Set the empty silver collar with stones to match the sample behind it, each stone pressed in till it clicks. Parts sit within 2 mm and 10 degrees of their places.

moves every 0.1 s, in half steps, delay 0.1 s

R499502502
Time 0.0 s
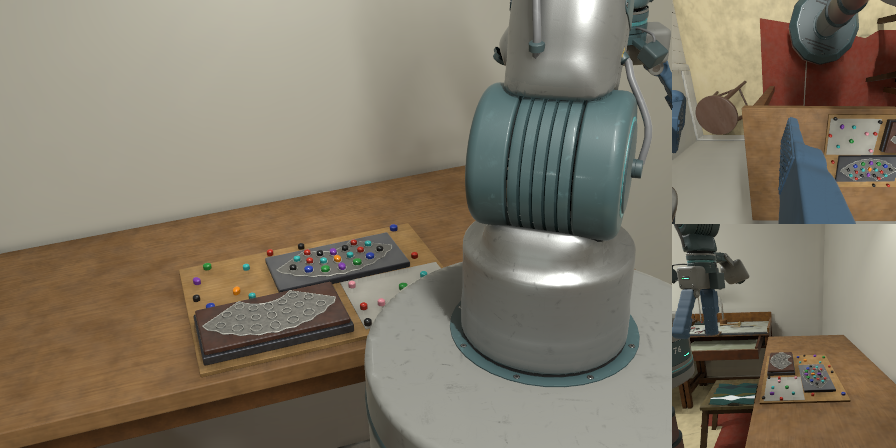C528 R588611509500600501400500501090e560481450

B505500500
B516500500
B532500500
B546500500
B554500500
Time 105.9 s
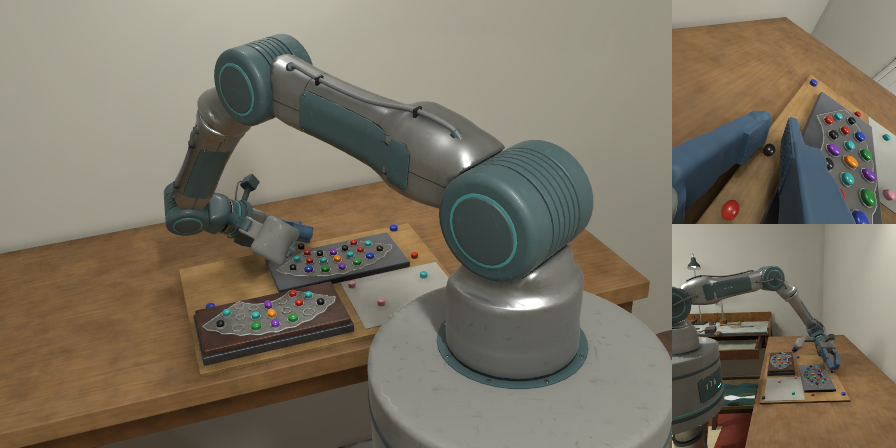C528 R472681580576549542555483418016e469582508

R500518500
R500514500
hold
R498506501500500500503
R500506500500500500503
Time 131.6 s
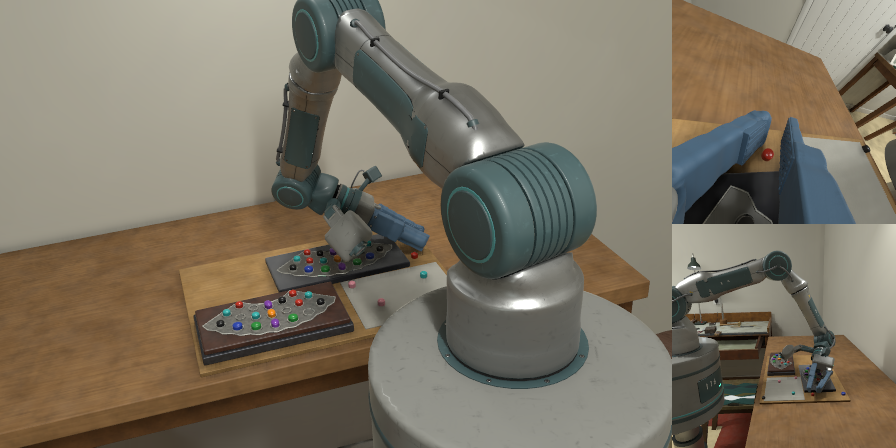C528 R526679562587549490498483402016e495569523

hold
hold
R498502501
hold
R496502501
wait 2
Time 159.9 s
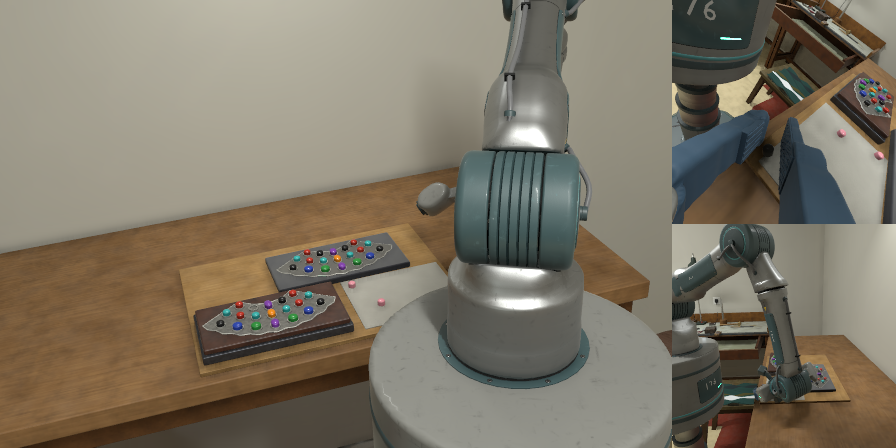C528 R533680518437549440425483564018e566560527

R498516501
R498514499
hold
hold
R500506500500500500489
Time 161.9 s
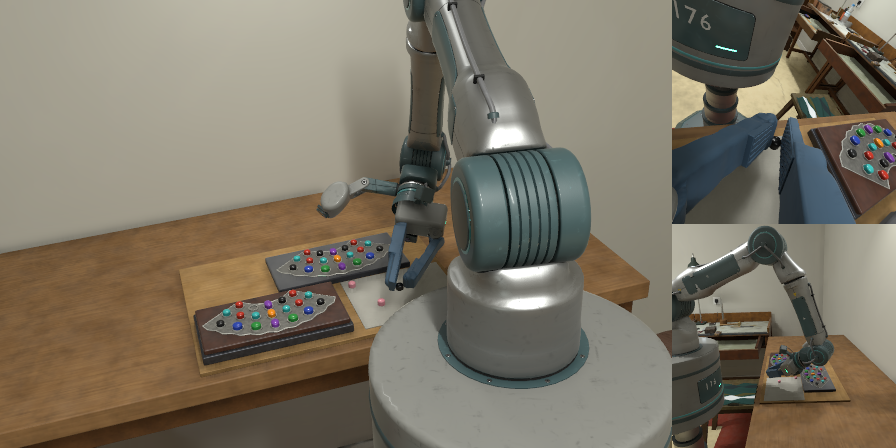C528 R506672517478550416403486517010e531557529

R375494495499436498500
R375498495499434498500
R375500495500434500500
R375502495500434500500
R378506497499434498500
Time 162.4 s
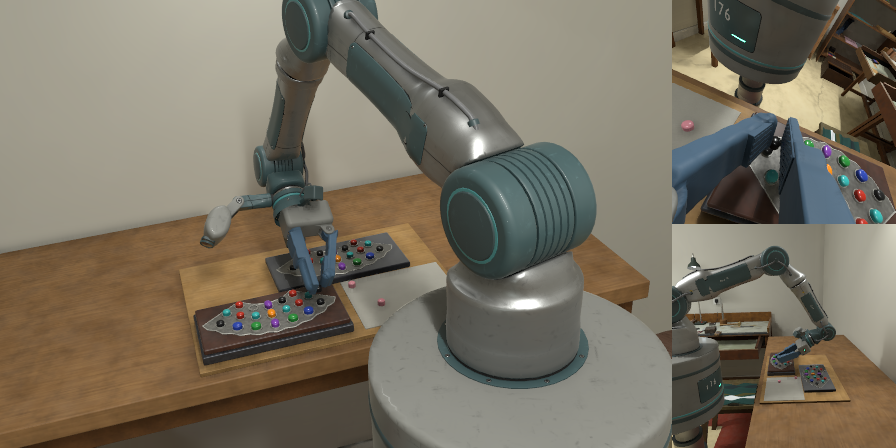C528 R475670516529550418409488460010e492565520

R389510498499436498500
R406512499502444499500
R444518500500466500500
R479522500
R503518503
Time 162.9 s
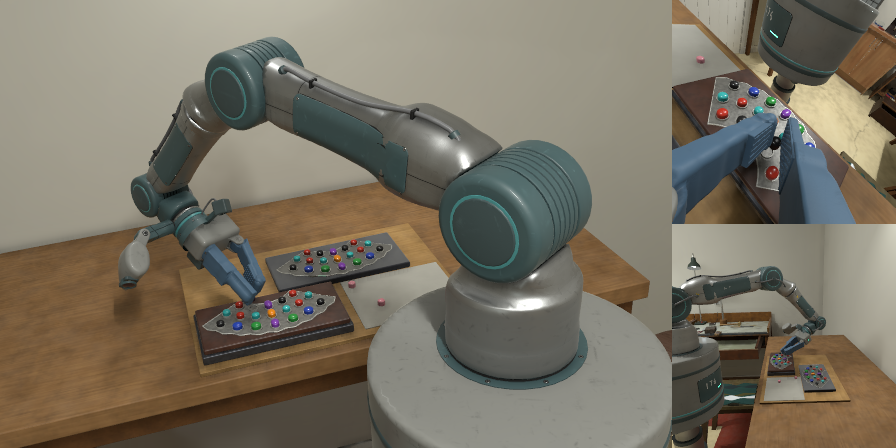C528 R453673515563550440436489424010e467581505

hold
hold
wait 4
R501504502
hold
hold
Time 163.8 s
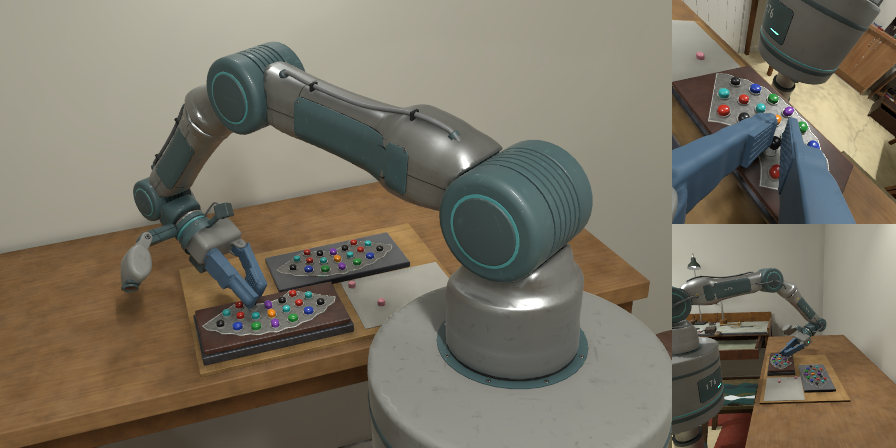C528 R453674515562550439435489425010e467583506

R500502500
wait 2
R499506502
R497510503
R499514502
R498512501
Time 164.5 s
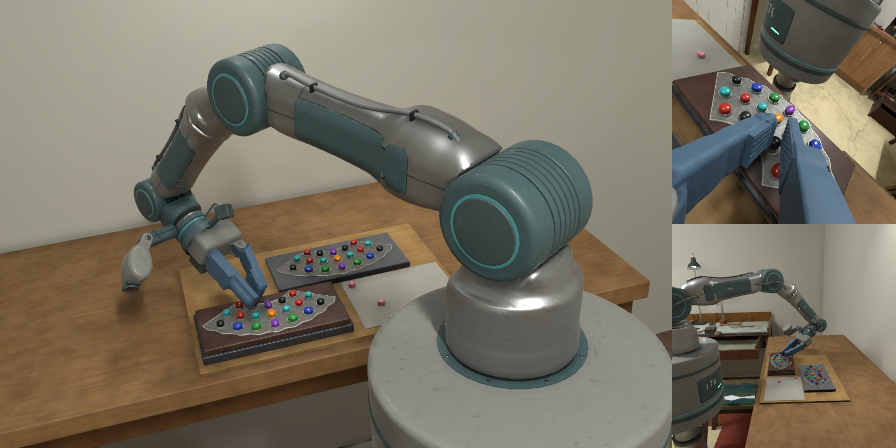C528 R453675515562550439435489425010e467584506

R500510500
R500508500
hold
hold
R500502500
hold
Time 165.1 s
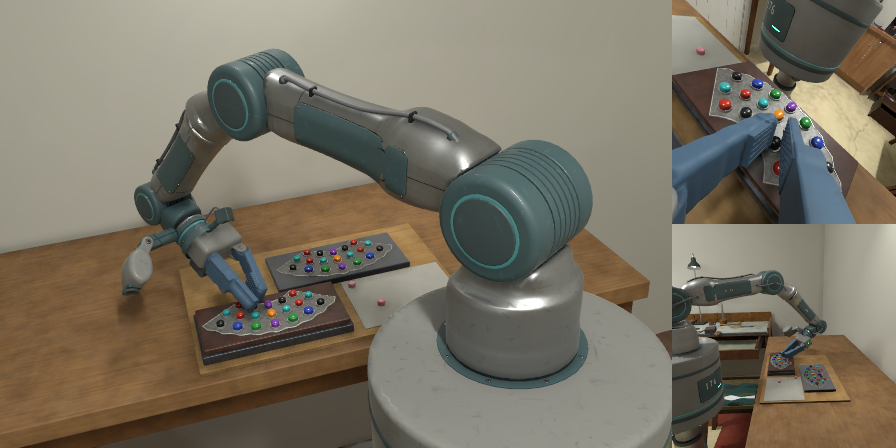C528 R453676515562549439435488425010e466585506

hold
hold
R500502500500500500510
R500502500500500500504
hold
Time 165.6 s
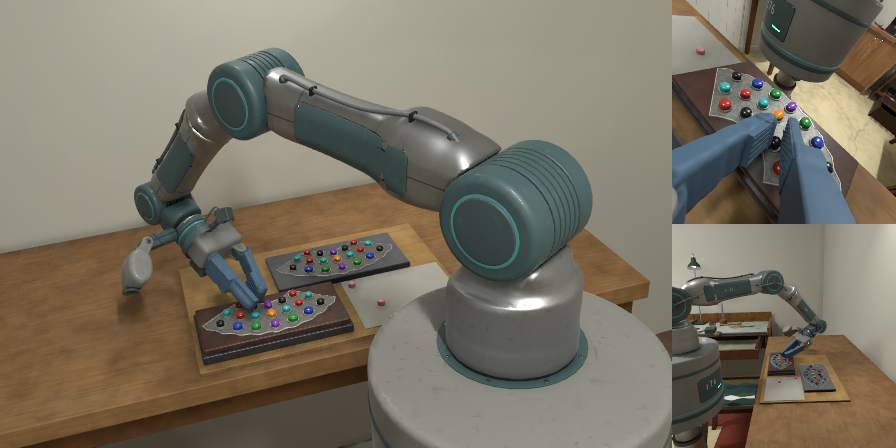C528 R453676515562550439435489425016e466585506

hold
hold
hold
R499500502
R501494502
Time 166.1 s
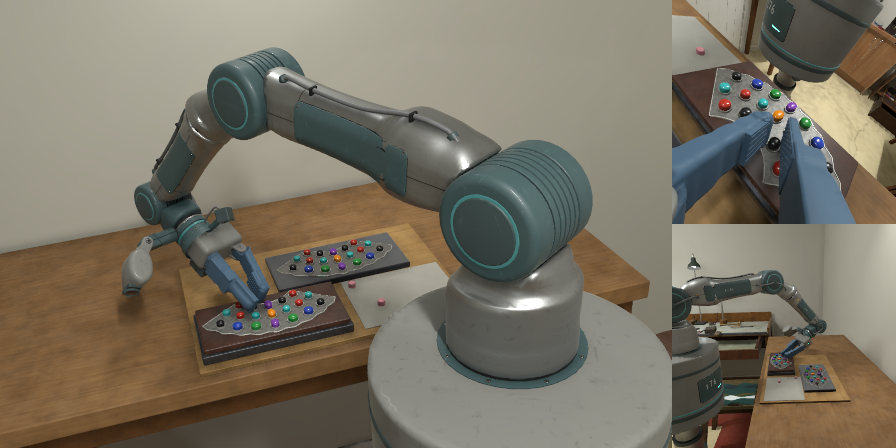C528 R453676515562550439435489425014e466585506

R501488504
R502484514
R500490521
R501502516
R500514508
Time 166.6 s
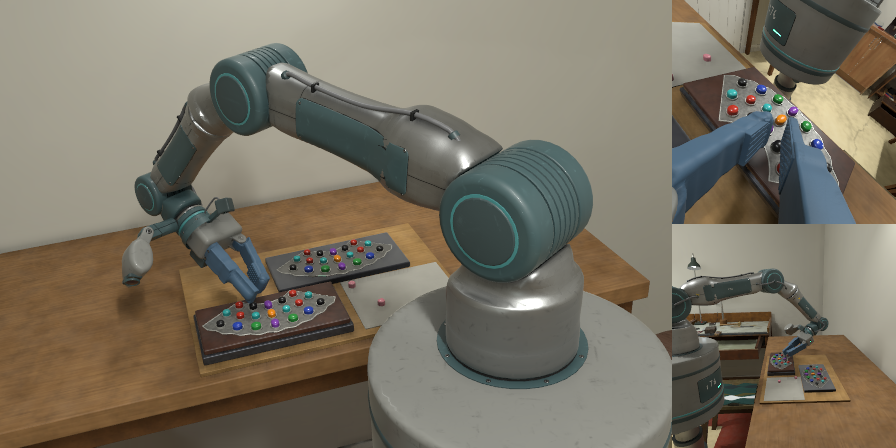C528 R453673518562550439435489425014e467584507

R501518502
R500520500
hold
hold
R500500500502500501540
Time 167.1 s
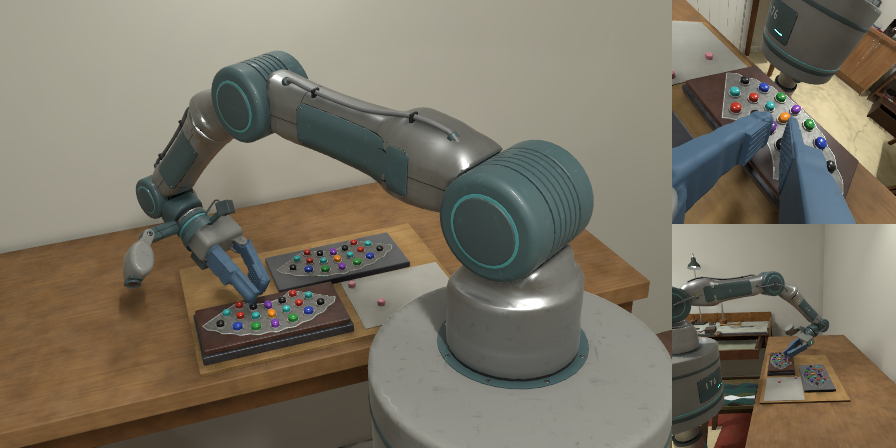C528 R453674519562549439435488425014e467586507

R499480496502500501540
R497448488502500499540
R494424479502500499540
R490414467500500500540
R488416460500500500536
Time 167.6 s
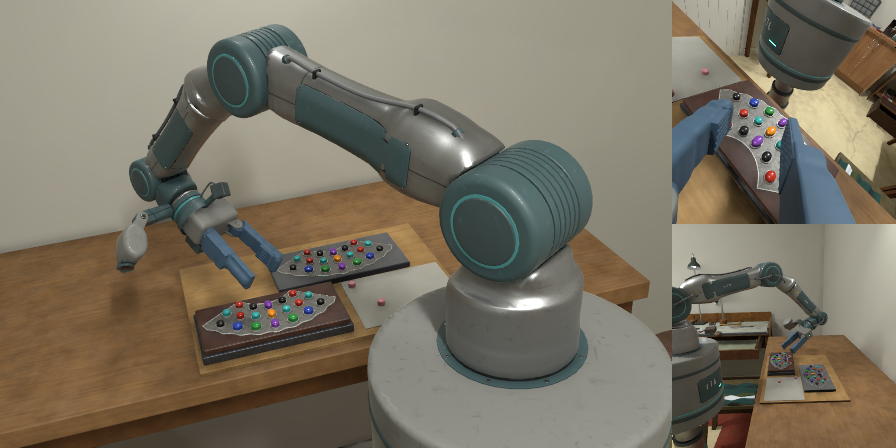C528 R453661514562550439435489425071e468572504

R486426454
R486434452
R487448456
R489460464
R494478479
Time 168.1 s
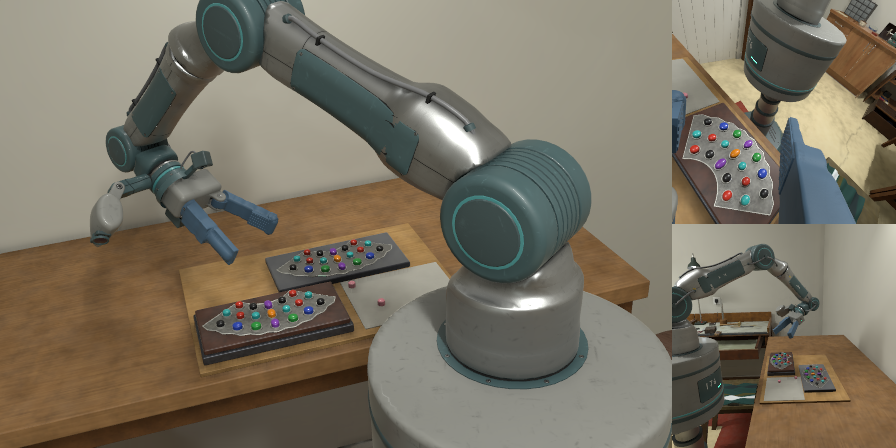C528 R450646504562550440435489425090e468559497

hold
hold
hold
hold
hold
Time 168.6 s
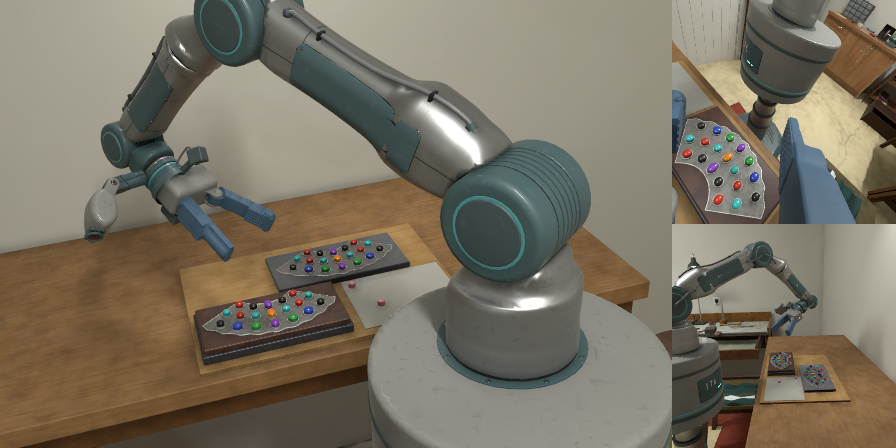C528 R449644502562550439435489425090e468556495

hold
hold
R500502500
hold
hold
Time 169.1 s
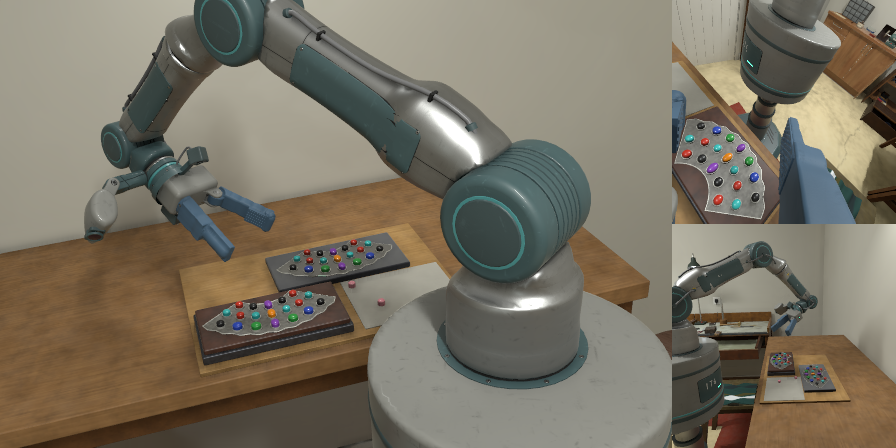C528 R449644502562550439435489425090e468556495

done
